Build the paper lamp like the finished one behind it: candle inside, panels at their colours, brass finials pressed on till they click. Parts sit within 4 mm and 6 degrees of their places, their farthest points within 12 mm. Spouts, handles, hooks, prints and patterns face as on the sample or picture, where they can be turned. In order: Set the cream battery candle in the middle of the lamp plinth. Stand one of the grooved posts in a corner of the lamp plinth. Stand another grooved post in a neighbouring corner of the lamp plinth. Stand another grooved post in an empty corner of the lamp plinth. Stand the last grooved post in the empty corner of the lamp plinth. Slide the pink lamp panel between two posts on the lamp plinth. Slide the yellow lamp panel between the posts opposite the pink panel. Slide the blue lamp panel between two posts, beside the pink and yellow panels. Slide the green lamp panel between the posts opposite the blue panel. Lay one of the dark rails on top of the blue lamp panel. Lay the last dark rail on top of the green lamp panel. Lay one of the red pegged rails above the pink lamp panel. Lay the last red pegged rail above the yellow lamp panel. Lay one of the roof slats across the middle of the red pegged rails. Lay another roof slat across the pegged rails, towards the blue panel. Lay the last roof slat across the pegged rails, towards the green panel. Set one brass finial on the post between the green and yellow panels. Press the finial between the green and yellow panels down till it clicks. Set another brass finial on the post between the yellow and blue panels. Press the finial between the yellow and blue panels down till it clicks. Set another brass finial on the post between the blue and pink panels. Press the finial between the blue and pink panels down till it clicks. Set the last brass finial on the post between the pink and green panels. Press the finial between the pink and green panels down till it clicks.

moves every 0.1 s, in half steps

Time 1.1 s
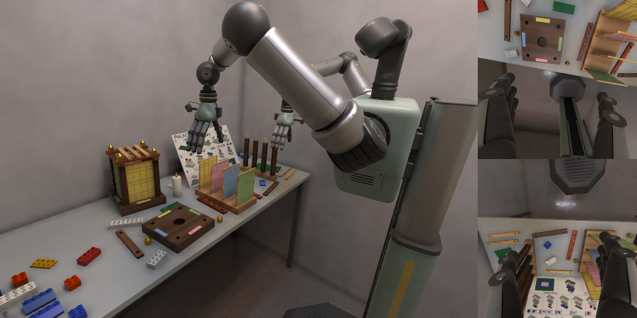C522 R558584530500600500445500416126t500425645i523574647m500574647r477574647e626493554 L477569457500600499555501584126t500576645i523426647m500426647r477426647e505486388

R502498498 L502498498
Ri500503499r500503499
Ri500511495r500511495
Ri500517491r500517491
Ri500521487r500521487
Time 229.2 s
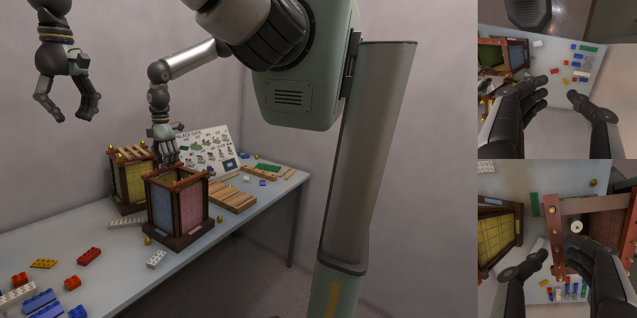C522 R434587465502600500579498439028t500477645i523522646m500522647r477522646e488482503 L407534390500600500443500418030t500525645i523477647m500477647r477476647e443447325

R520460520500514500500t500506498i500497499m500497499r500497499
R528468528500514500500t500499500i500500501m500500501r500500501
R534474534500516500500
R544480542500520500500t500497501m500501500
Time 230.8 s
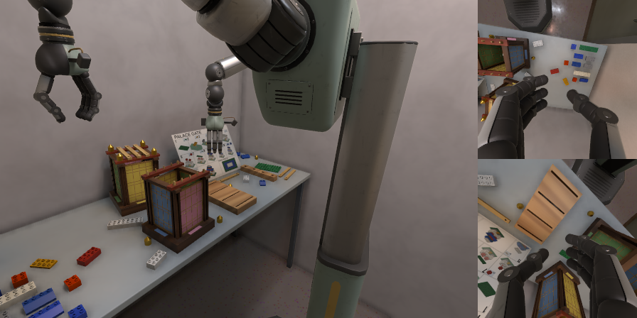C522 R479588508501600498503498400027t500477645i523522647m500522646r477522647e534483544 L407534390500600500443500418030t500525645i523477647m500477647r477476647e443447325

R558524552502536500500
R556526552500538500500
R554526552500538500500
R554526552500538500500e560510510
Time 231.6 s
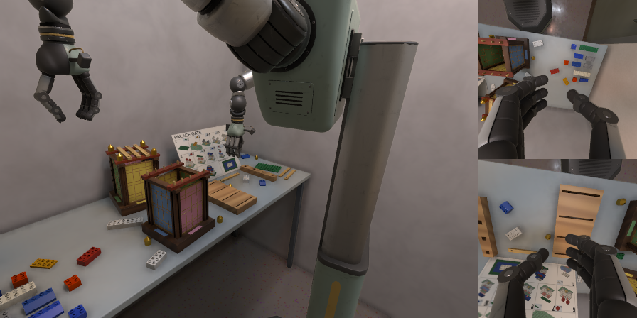C522 R503600531500600499450499414027t500477645i523522647m500522646r477522647e563490550 L407533390500600500443500418030t500525645i523477647m500477647r477476647e443447325

R552526550500538500500
R554528550502538500500
R552526548502536500500
R554528550500536500500e540504496
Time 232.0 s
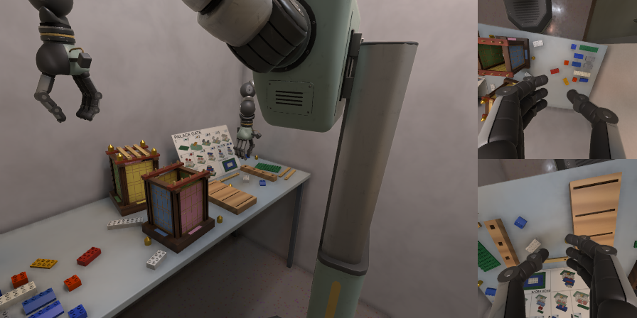C522 R514606542500600499428499431027t500477645i523522647m500522646r477522647e575493550 L407533390500600500443500418030t500525645i523477647m500477647r477476647e443447325

R554528550500538500500
R552528550502538500500
R554528550502536500500
R554526550500536500500
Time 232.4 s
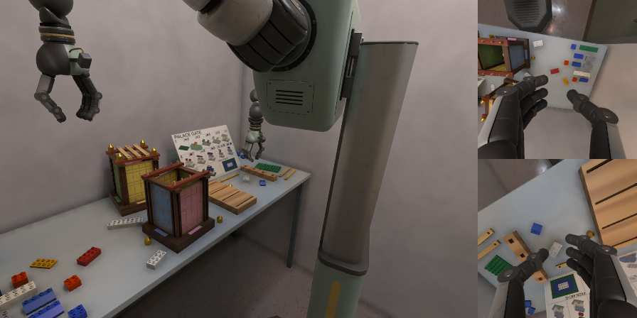C522 R526613553500600499411499454027t500477645i523522647m500522646r477522647e584494548 L407534390500600500443500418030t500525645i523477647m500477647r477476647e443447325

R556528550500536500500
R556530552502536500500
R556530552502538500500
R556530554500538500500
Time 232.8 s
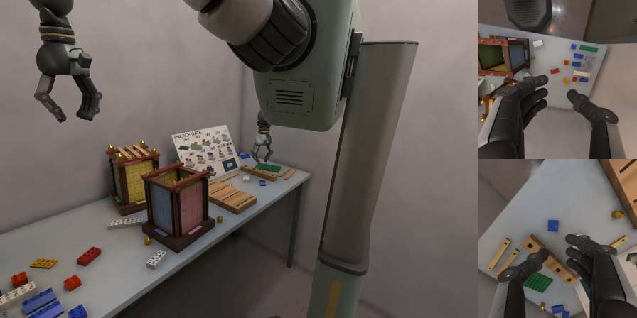C522 R538620565499600499402499480027t500477645i523522647m500522646r477522647e589495547 L407533390500600500443500418030t500525645i523477647m500477647r477476647e443447325

R558530554500536500500
R560532556500536500500
R562534556502538500500
R564536558502538500500
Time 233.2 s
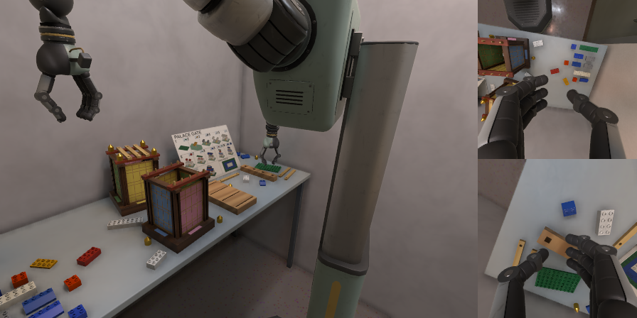C522 R551627577499600499400499508027t500477645i523522647m500522646r477522647e590497547 L407533390500600500443500418030t500525645i523477647m500477647r477476647e443447325

R564536560500536500500
R568538564500536500500
R570540564502536500500
R568540562502534500500
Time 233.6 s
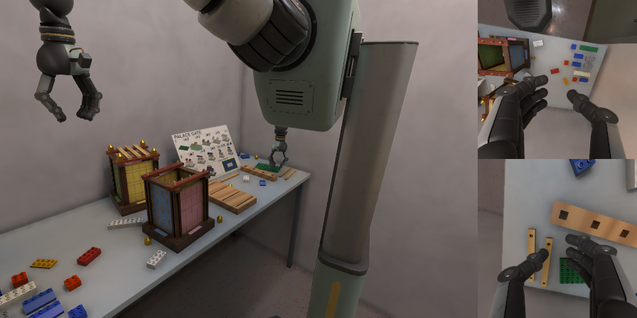C522 R565636591499600499406500535027t500477645i523522647m500522646r477522647e585504547 L407533390500600500443500418030t500525645i523477647m500477647r477476647e443447325

R562538556502530500500
R552534546502524500500
R538526532502516500500
R522514516500510498500
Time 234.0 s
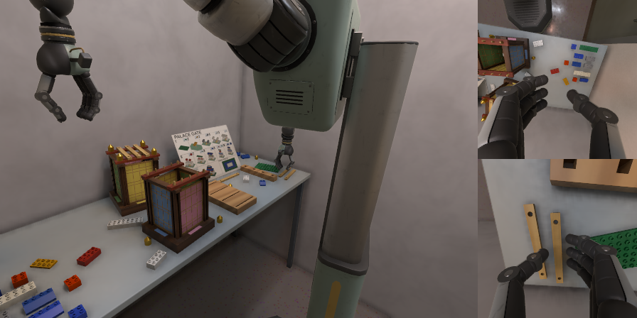C522 R576644602499600499414500551027t500477645i523522647m500522646r477522647e579516545 L407533390500600500443500418030t500525645i523477647m500477647r477476647e443447325

R508504506
hold
hold
hold
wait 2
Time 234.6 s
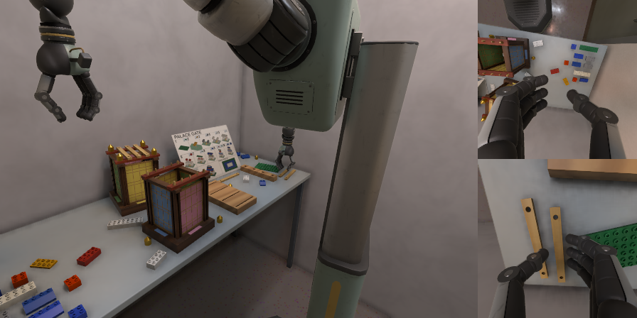C522 R577644603500600499415500553027t500477645i523522647m500522646r477522647e577519544 L407533390500600500443500418030t500525645i523477647m500477647r477476647e443447325

R500496494
hold
hold
hold
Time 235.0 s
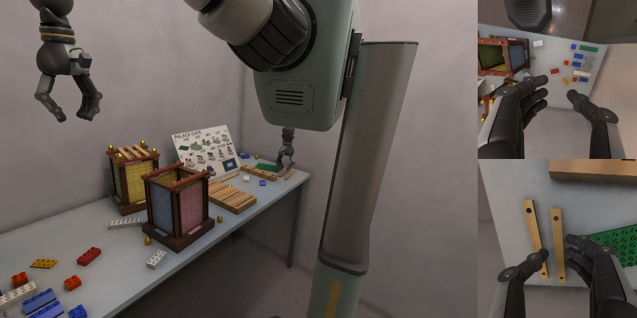C522 R577644602500600499415500553027t500477645i523522647m500522646r477522647e578518544 L407533390500600500443500418030t500525645i523477647m500477647r477476647e443447325

R498506500
R496516500
R496520498
R500520498
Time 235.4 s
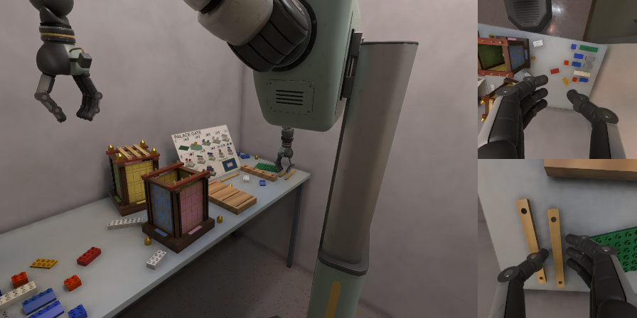C522 R576648603500600499415501553027t500477645i523522647m500522646r477522647e575523543 L407533390500600500443500418030t500525645i523477647m500477647r477476647e443447325

R500520496
R502516496
R502508498
hold
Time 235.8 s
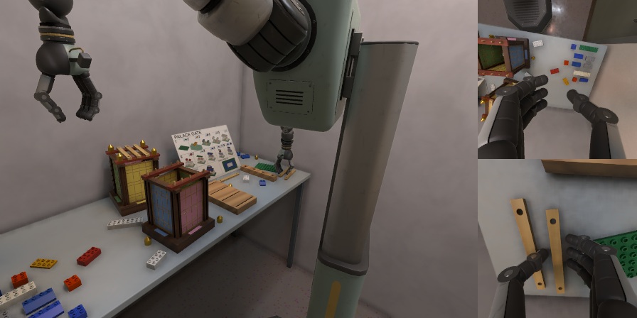C522 R576651603500600500415500553027t500477645i523521647m500522646r477521647e573528540 L407533390500600500443500418030t500525645i523477647m500477647r477476647e443447325

Rt500503500i500496500m500497500r500496500
R502502496500500500500t500505500i500494500m500496500r500495500
Rm500496500r500495500
Rt500505500i500494500m500496500r500495500
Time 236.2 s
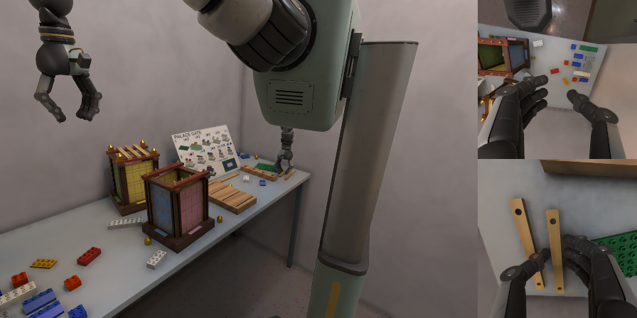C522 R576651603499600500415500553020t500480645i523517647m500518646r477517647e574528541 L407534390500600500443500418030t500525645i523477647m500477647r477476647e443447326

Rt500505500i500494500m500496500r500495500
Rt500505500i500494500m500496500r500495500
Rt500500499i500497500m500496500r500495500
Rt500499500i500500499m500496501r500500499
Rt500502499i500498499m500501500r500499499
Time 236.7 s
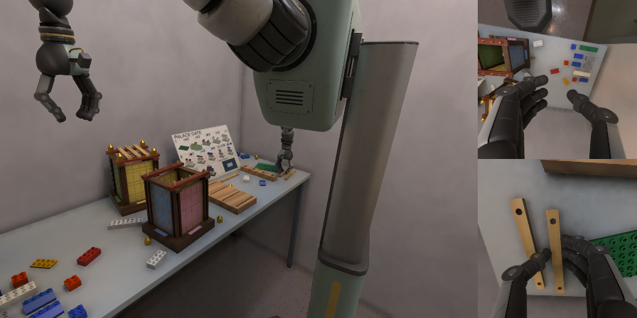C522 R576651603499600500415500553015t500482645i523514647m500514647r477514647e574528541 L407534390500600500443500418030t500525645i523477647m500477647r477476647e443447326

Rt500507498i500497499m500500499r500498499
Rt500508498i500496499m500499499r500496499
Rm500498499
R502496496
R500490496
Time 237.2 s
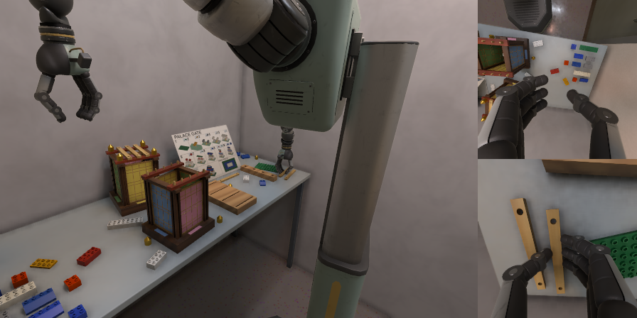C522 R576651603500600499415500553013t500483645i523514647m500514646r477514646e574528541 L407534390500600500443500418030t500525645i523477647m500477647r477476647e443447326

R500480498
R500472498
R502466498
R500462496
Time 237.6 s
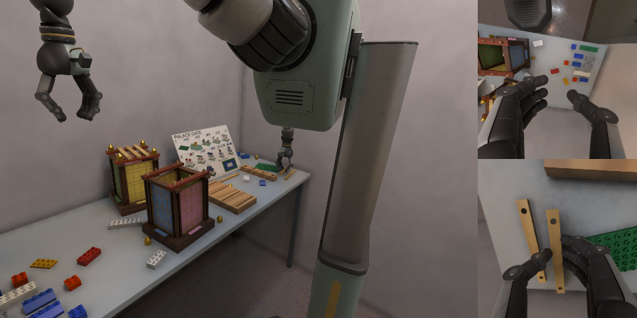C522 R576646603500600500415500553013t500483645i523514647m500514646r477514647e576521544 L407533390500600500443500418030t500525645i523477647m500477647r477476647e443447325

R500470496
R500484496
hold
hold
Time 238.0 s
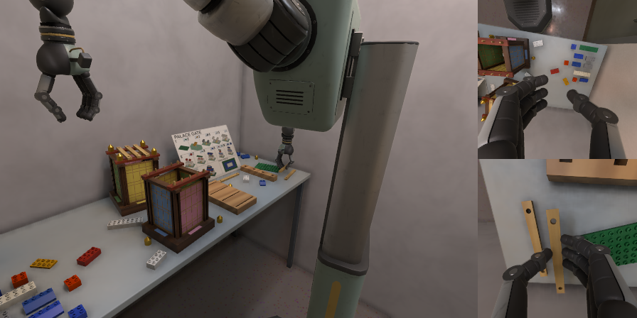C522 R576642602500600500415500553013t500483645i523514647m500514646r477514647e579516545 L408533390500600500443500418030t500525645i523477647m500477647r477476647e443447325

R492488488500498500500
R480478474500494500500
R466468458500490500500
R454462440500488500500
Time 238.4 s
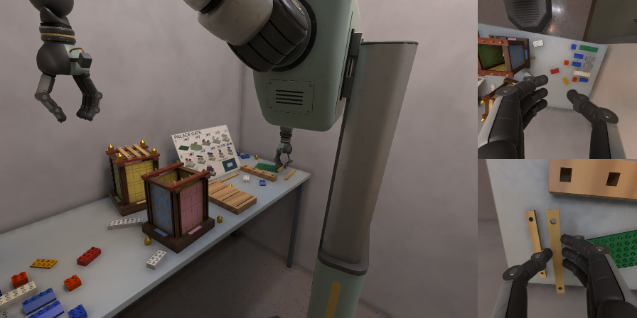C522 R572639598500600499413500549013t500483645i523514647m500514646r477514647e582509546 L407533390500600500443500418030t500525645i523477647m500477647r477476647e443447325

R441456428500484500500
R435454420500482500500
R433454418500480500500
R435456418498478500500
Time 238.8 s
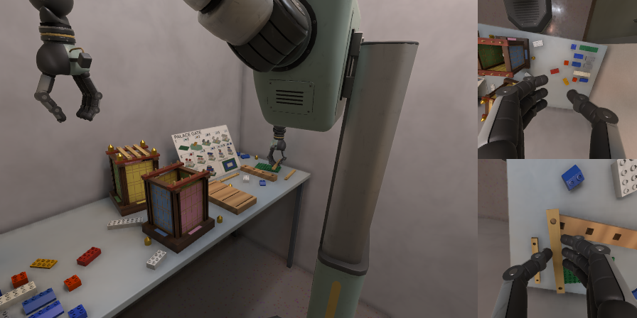C522 R559630582500600500407500538013t500483645i523514647m500514646r477514647e591499546 L407533390500600500443500418030t500525645i523477647m500477647r477476647e443447326

R435458418498478500500
R435458416500478500500
R433458418500478500500
R433458416498476500500
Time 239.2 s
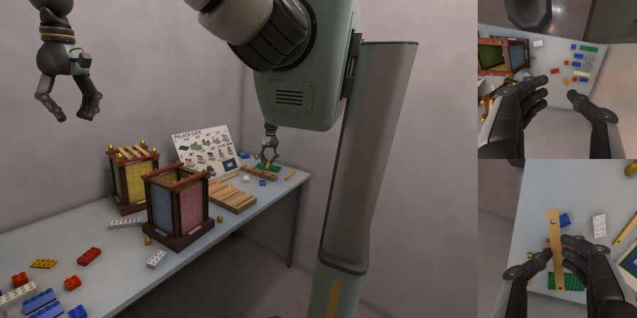C522 R544621564500600500402500522013t500483645i523514647m500514646r477514647e594496545 L407533390500600500443500418030t500525645i523477647m500477647r477476647e443447326

R435460416498476498500
R435460416500474498500e466496512
R433460418500474500500
R433460418500474500500
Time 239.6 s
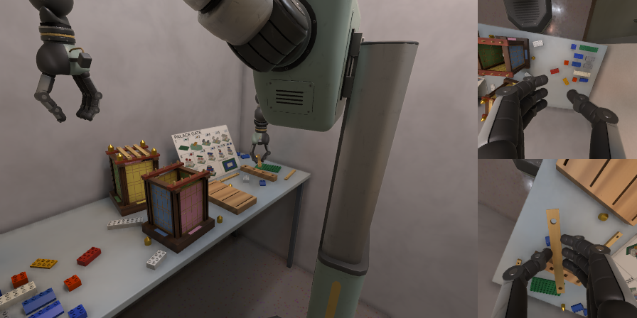C522 R529612547501600500400501503013t500483645i523514647m500514646r477514647e588496547 L407533390500600500443500418030t500525645i523477647m500477647r477476647e443447326

R437462416498474498500
R433460418500474500500
R435460416500474500500
R435462416500474500500e414496509
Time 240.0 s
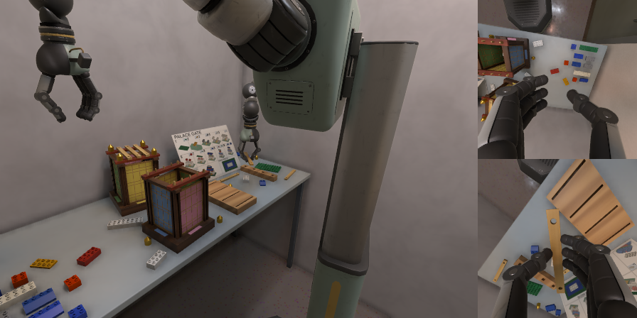C522 R515604529502600501402502483013t500483645i523514647m500514646r477514647e575497549 L407534390500600500443500418030t500525645i523477647m500477647r477476647e443447326

R433462416498474500500
R435462416500474498500
R435462414500474498500t500506498r500495498e390496491
R433462416500474500500e384478483
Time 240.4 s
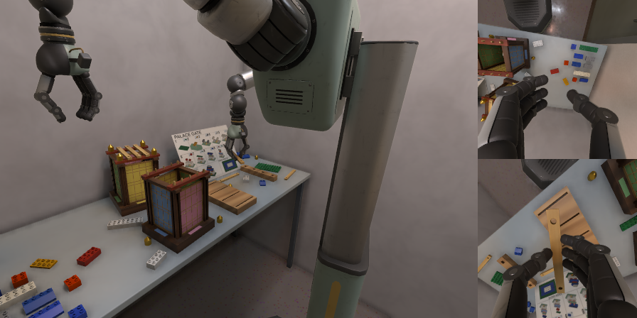C522 R501596511502600501407502464013t500483645i523514647m500514646r477514646e554496549 L407534390500600500443500418030t500525645i523477647m500477647r477476647e443447325

R435462414498474500500e382458475
R435464416498476500500e382456465
R435466416500476500500e388462455
R433466414500476500500e388456443
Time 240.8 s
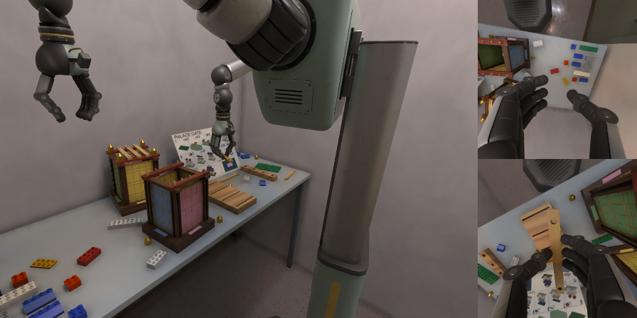C522 R486589493502600501415503447013t500483645i523514647m500514646r477514646e528487542 L407534390500600500443500418030t500525645i523477647m500477647r477476647e443447325

R433466414500476500500e396462435
R433468416500476500500e408476433
R435472414500478500500e413472427
R435474414498480500500e419462419
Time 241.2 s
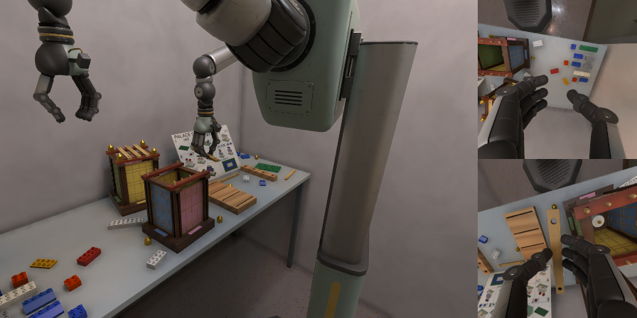C522 R471582475503600503426504433013t500483645i523514647m500514646r477514646e507479527 L407534390500600500443500418030t500525645i523477647m500477647r477476647e443447325

R435480416498480502500e429472418
R439484420500482502500
R448492432500486500500
R458500444500488500500
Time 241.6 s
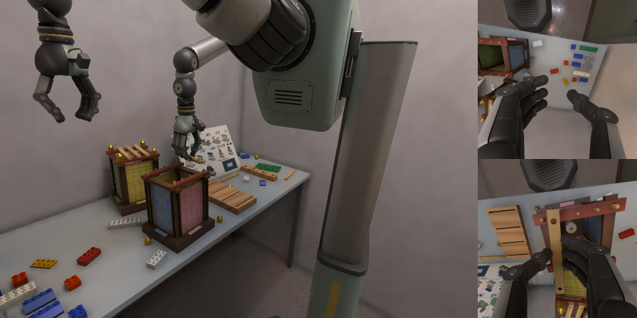C522 R457579458502600503435504424013t500483645i523514647m500514646r477514646e494476510 L407534389500600500443500418030t500525645i523477647m500477647r477476647e443447325

R470510458500490502500
R476516468500492502500
R486522480498494500500
R494522488
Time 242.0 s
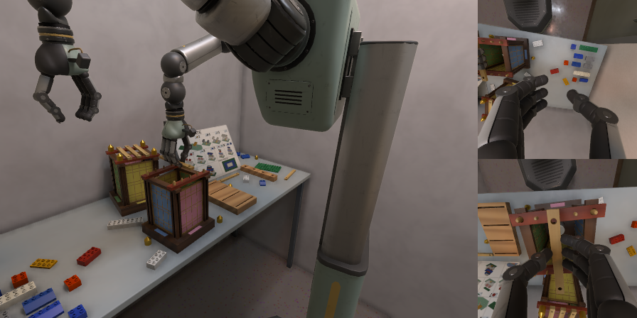C522 R451582451502600503440504420013t500483645i523514647m500514646r477514646e488479502 L407534390500600500443500418030t500525645i523477647m500477647r477476647e443447325

R498514496500498502500
hold
hold
hold
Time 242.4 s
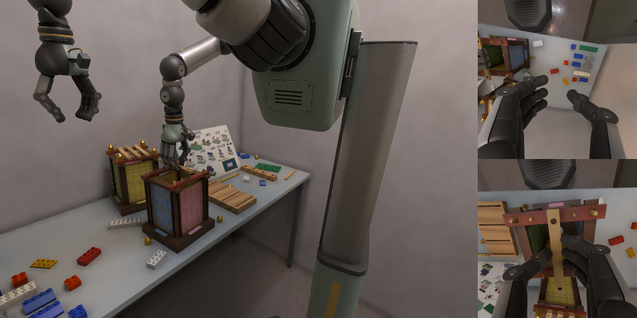C522 R450584450502600503441503419013t500483645i523514647m500514646r477514646e488480501 L407534390500600500443500418030t500525645i523477647m500477647r477476647e443447325

hold
hold
R504500502
R506500504
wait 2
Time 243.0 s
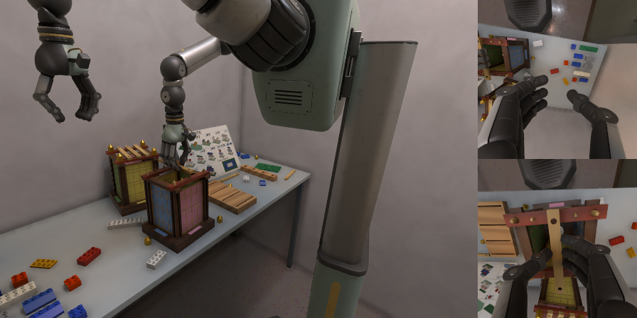C522 R450585450502600503441503419013t500483645i523514647m500514646r477514646e488480502 L407534390500600500443500418030t500525645i523477647m500477647r477476647e443447325

hold
R506504502500500498500
R508510502498498496500
R506514502
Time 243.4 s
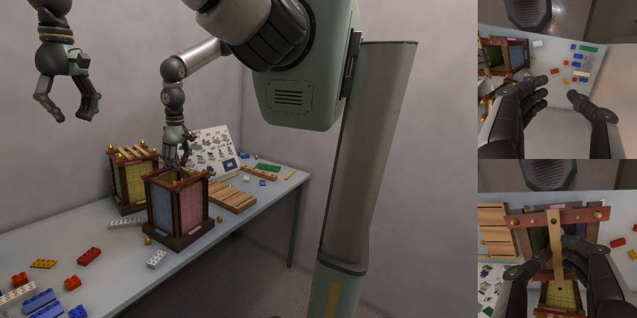C522 R451586451503600502442504419013t500483645i523514647m500514646r477514646e488481502 L407534389500600500443500418030t500525645i523477647m500477647r477476647e443447325

R504514502
R504514500
R504512500
R504512500
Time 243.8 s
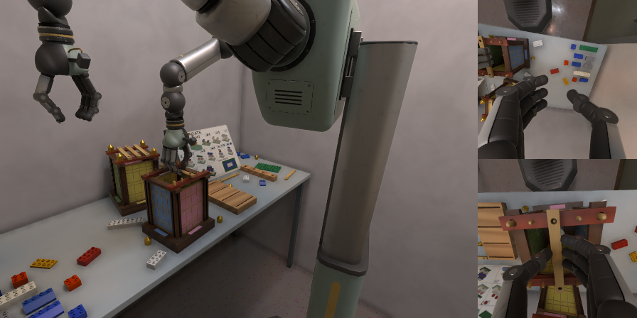C522 R451589451503600502442504419013t500483645i523514647m500514646r477514646e488483502 L407534390500600500443500418030t500525645i523477647m500477647r477476647e443447325

R502512502
R502506502
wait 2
Rt500503499i500498500m500499500r500498499
Rt500499500i500499500m500499500r500499500
Ri500501500m500501500r500501500
hold
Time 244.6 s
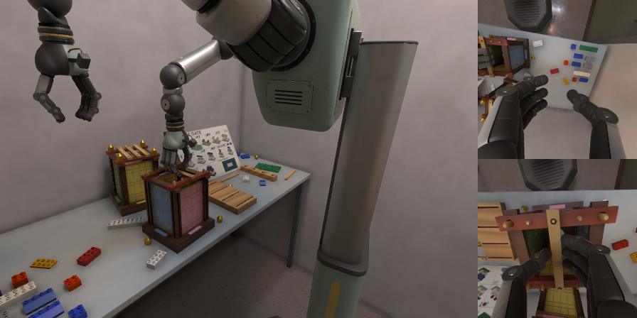C522 R451591451503600502442504419015t500482645i523515647m500515646r477515646e487484501 L407534390500600500443500418030t500525645i523477647m500477647r477476647e443447325

Rt500499500i500502500m500502500r500502500
Ri500502500m500502500
Rt500496500i500504500m500504500r500503500
Rt500497500m500502500r500503500
Rt500498500i500503500m500502500
Rr500502500
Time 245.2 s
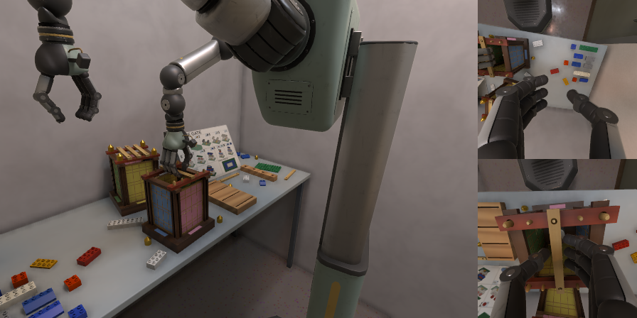C522 R451591451503600502442504419022t500479645i523519647m500518646r477518646e487485501 L407534390500600500443500418030t500525645i523477647m500477647r477476647e443447325

R504490500
R504476502m500501500e502482502
R506468506500502500500t500498499i500502499m500503500r500503500e504474504
R512466512500504500500
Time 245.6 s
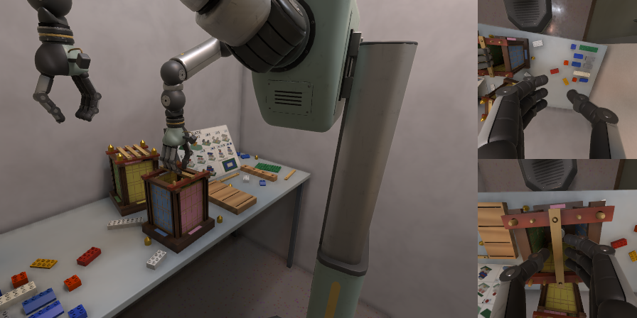C522 R451587451503600502441504419023t500478645i523520647m500520646r477520646e488481502 L407534390500600500443500418030t500525645i523477647m500477647r477476647e443447325

R520468520500506500500t500499500i500502500r500502500
R528476528500508500500
R536486538500508500500
R546494550500510500500
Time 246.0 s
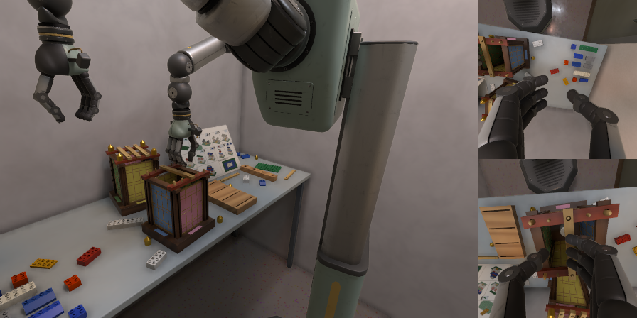C522 R457582457503600502437504422026t500477645i523522647m500522646r477521646e492478509 L407534390500600500443500418030t500525645i523477647m500477647r477476647e443447325

R556502564500514500500
R567510574500516500500e555502572
R575516579500518500500e567504578
R575520581500520500500e571510572
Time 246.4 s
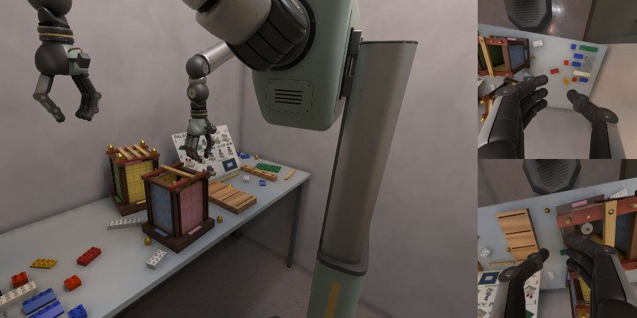C522 R470584471503600501429503430026t500477645i523522647m500522646r477521646e504478524 L407534390500600500443500418030t500525645i523477647m500477647r477476647e443447325

R575524581500522500500e579514571
R575526579500522500500e582516565
R575530579500522500500e586518557
R573530577500522500500
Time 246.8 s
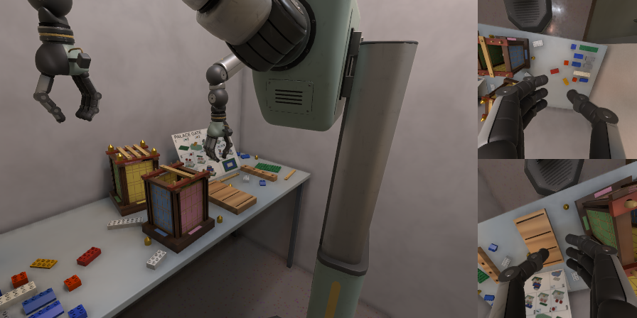C522 R486590489503600500418503443026t500477645i523522647m500522646r477521646e523482539 L407534390500600500443500418030t500525645i523477647m500477647r477476647e443447325

R573528577500524500500
R573530577500526500500
R573534579502526502500e610532535
R571534578502524502500e614532527
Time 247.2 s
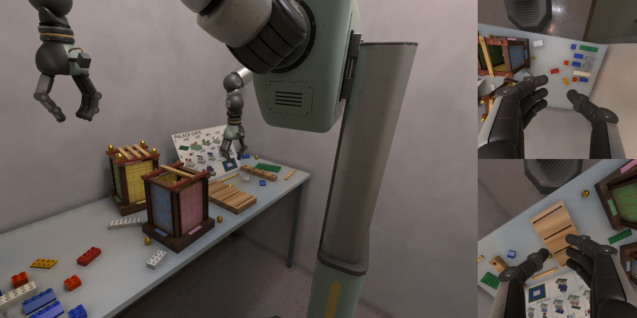C522 R501597506502600499409502459026t500477645i523522647m500522646r477521646e546487548 L407533390500600500443500418030t500525645i523477647m500477647r477476647e443447325

R573534577502524500500e612528517
R571534576500526500500e612528507
R571536576500526500500
R573536577502526500500
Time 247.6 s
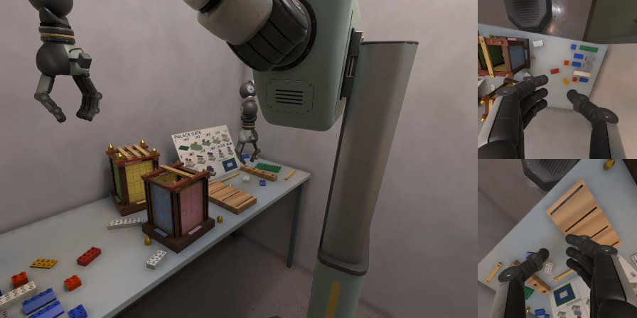C522 R517605522502600499403502477026t500477645i523522647m500522646r477521646e571493550 L407534390500600500443500418030t500525645i523477647m500477647r477476647e443447325

R573534577502526500500
R571536574500526500500
R569536574500526502500
R571534574502524502500
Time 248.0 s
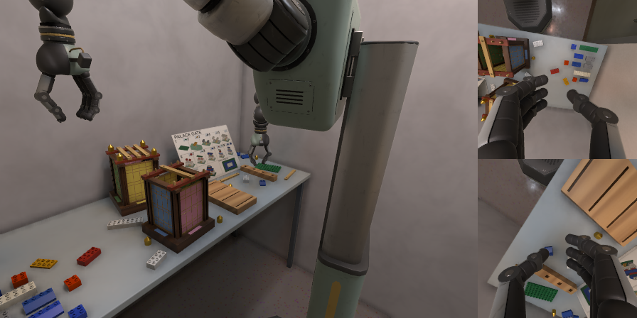C522 R532613539501600498400501497026t500477645i523522647m500522646r477521646e589494547 L407533390500600500443500418030t500525645i523477647m500477647r477476647e443447325

R573536575502524500500
R571536576502526500500
R569536574502524502500
R571536574500524502500
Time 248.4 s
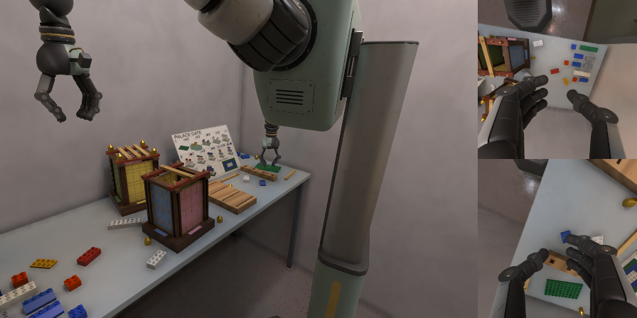C522 R547621556501600499401501515026t500477645i523522647m500522646r477521646e597495544 L407533390500600500443500418030t500525645i523477647m500477647r477476647e443447326

R569536574500524500500
R569536574502522500500
R569536572502520500500
R571538574502522500500
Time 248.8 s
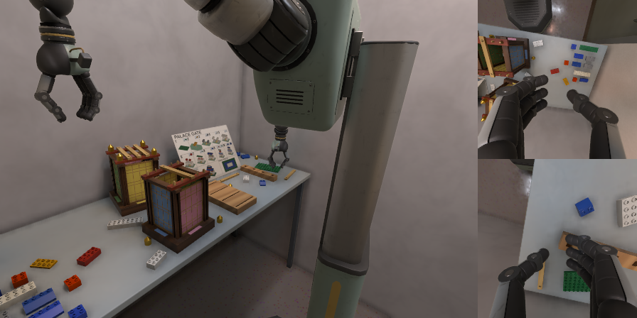C522 R563630572500600499405501532026t500477645i523522647m500522646r477522646e597496544 L407533390500600500443500418030t500525645i523477647m500477647r477476647e442447326

R569538574502522502500
R571538574502520502500
R566538568500516500500
R560536562500514500500
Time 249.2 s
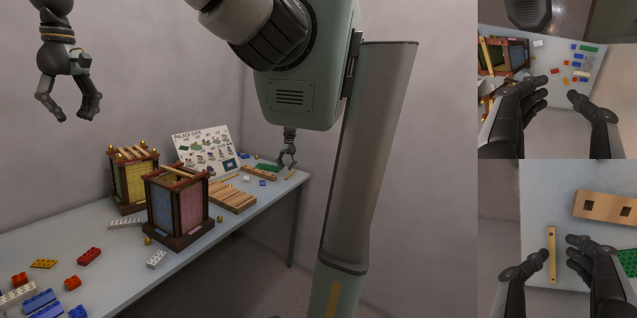C522 R578639589500600499411500545026t500477645i523522647m500522646r477522646e589503546 L408533390500600500443500418030t500525645i523477647m500477647r477476647e443447326

R548532550502512500500
R536524534502508500500
R520514516502504500500
hold
